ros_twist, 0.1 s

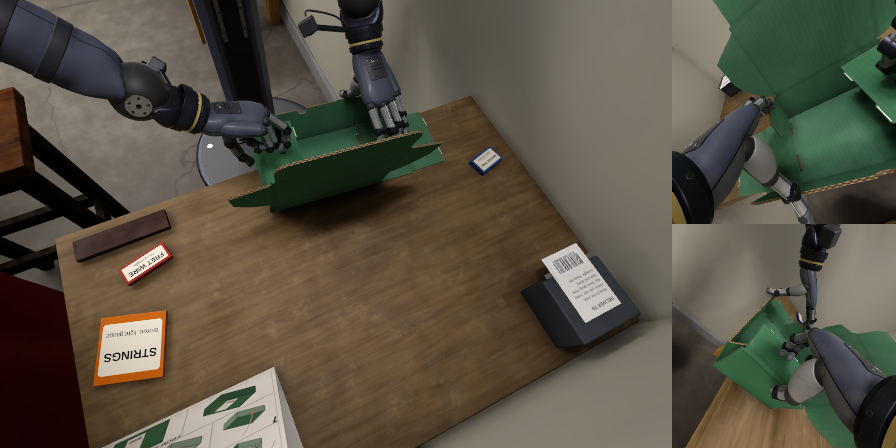R 463 -63 90, 25 20 -95, -4 98 20, 45, tips 15 16 124, 24 77 125, 6 77 125, -10 40 66, -21 39 60. L 454 139 63, 9 -10 -99, -99 -7 -8, 96, tips 15 36 106, 21 -129 107, 4 -130 109, -13 -130 105, -31 -125 84. Base. Camera 844 -111 631, -35 19 -92, 39 92 5

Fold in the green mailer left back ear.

right_twist: {linear: {x: 0.000, y: 0.000, z: 0.000}, angular: {x: 0.00, y: 0.00, z: 0.00}}
right_gripper: {position: 0.047}
right_thumb: {thumb_x: 0.000, thumb_y: 0.000, thumb_z: 0.000}
right_index: {index_x: 0.000, index_y: 0.000, index_z: 0.000}
right_middle: {middle_x: 0.000, middle_y: 0.000, middle_z: 0.000}
right_ring: {ring_x: 0.000, ring_y: 0.000, ring_z: 0.000}
right_little: {little_x: 0.000, little_y: 0.000, little_z: 0.000}
left_twist: {linear: {x: -0.006, y: -0.015, z: 0.002}, angular: {x: -0.41, y: 0.00, z: 0.09}}
left_gripper: {position: 0.096}
left_thumb: {thumb_x: 0.000, thumb_y: 0.000, thumb_z: 0.000}
left_index: {index_x: 0.000, index_y: 0.000, index_z: 0.000}
left_middle: {middle_x: 0.000, middle_y: 0.000, middle_z: 0.000}
left_ring: {ring_x: 0.000, ring_y: 0.000, ring_z: 0.000}
left_little: {little_x: 0.000, little_y: 0.000, little_z: 0.000}
cmd_vel: {linear: {x: 0.000, y: 0.000}, angular: {z: 0.00}}
